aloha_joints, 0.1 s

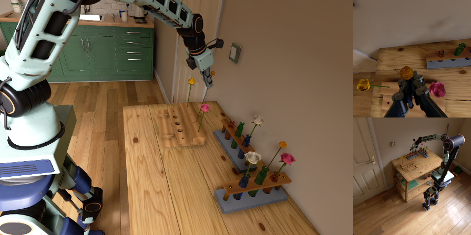R joints 27 34 55 97 139 -34 30, 648 174 1133, 48 23 -85, 27 -96 -10, 1. Torso joints 428. Base. Camera 319 -539 1491, 22 78 -58, 97 -21 9
[0.464, 0.598, 0.957, 1.685, 2.419, -0.599, 0.525, 0.01, 0.428, 0.000, 0.000, 0.000]

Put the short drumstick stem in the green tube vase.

[0.471, 0.610, 0.967, 1.572, 2.445, -0.704, 0.483, 0.00, 0.428, 0.000, 0.000, 0.000]
